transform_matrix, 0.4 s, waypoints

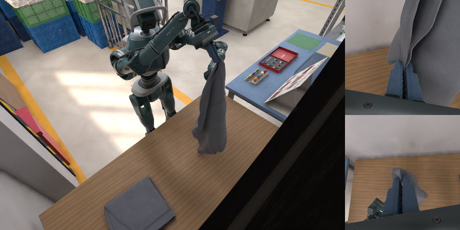R 571 -81 1470, 66 -1 -75, 8 -99 8, 3. L 591 -28 1133, 71 -58 -41, -63 -77 0, 3. Base. Camera 937 -690 1945, -47 44 -76, 72 69 -5
right matrix: 0.748 0.078 0.659 0.571 0.111 -0.994 -0.009 -0.081 0.654 0.080 -0.752 1.470; gripper: 0.003
left matrix: 0.318 -0.634 0.705 0.591 -0.260 -0.774 -0.578 -0.028 0.912 0.001 -0.411 1.133; gripper: 0.003
base: 0.000 0.000 0.000

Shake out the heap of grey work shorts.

right matrix: 0.743 0.091 0.664 0.570 0.128 -0.992 -0.006 -0.082 0.658 0.089 -0.748 1.471; gripper: 0.001
left matrix: 0.317 -0.637 0.703 0.591 -0.269 -0.771 -0.577 -0.026 0.909 -0.006 -0.416 1.134; gripper: 0.005
